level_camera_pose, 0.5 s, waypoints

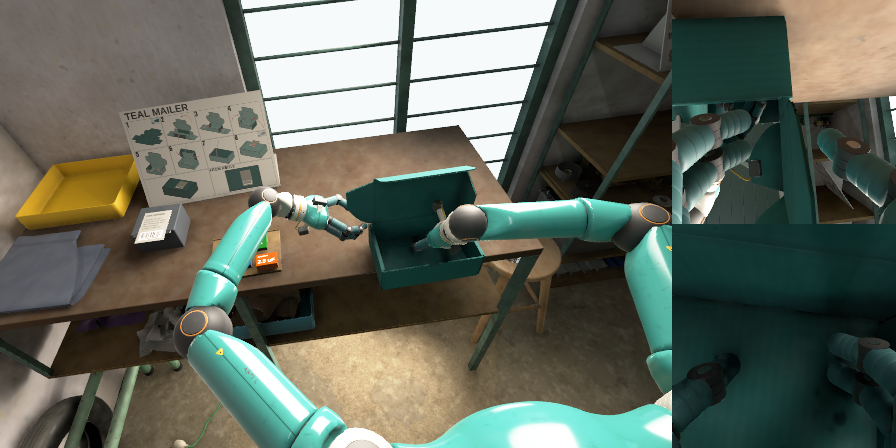R 203 719 602, -9 85 52, 96 -8 29, 60, tips 0 -39 145, 12 38 146, -12 38 147. L 6 627 613, 85 48 21, -17 -12 98, 45, tips 0 32 146, 12 -30 146, -12 -30 146. Base. Camera 1562, -5 72 69, 100 7 0
R551680401491585552596492529060t500500500i500500500m500500500 L501657403585548521483488598045t500500500i500500500m500500500 B500500500

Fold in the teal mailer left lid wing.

R552686400491586550596493528058t500500501m500494501 L505657395585548521483487598045m500500501
